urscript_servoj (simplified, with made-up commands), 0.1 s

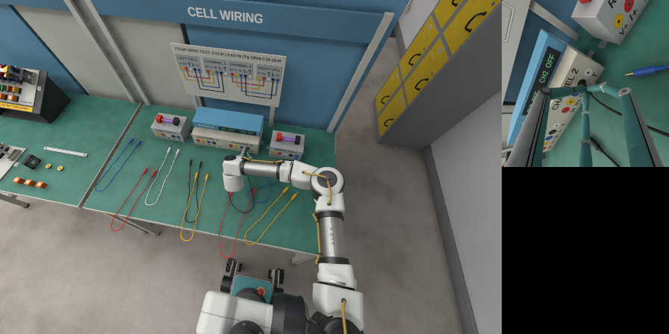R joints 97 0 -107 85 -146 76 101, 706 153 52, 83 1 -55, -55 0 -83, 3, tips 0 -4 198, 7 6 199, -9 6 199. Torso joints 279. Base. Camera 124 10 986, 47 10 -88, 20 -98 0
servoj([1.6964, 0.0015, -1.8653, 1.4905, -2.5424, 1.3288, 1.7664])
rq_move(251)
set_thumb([0.000, -0.004, 0.198])
set_index([0.007, 0.006, 0.199])
set_middle([-0.009, 0.006, 0.199])
set_torso([0.279])
set_base([0.000, 0.000, 0.0000])

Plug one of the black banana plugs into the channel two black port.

servoj([1.6935, 0.0014, -1.8670, 1.4710, -2.5509, 1.3173, 1.7610])
rq_move(255)
set_thumb([0.000, -0.003, 0.197])
set_index([-0.002, 0.000, 0.196])
set_middle([0.000, -0.001, 0.195])
set_base([0.000, 0.000, -0.0001])
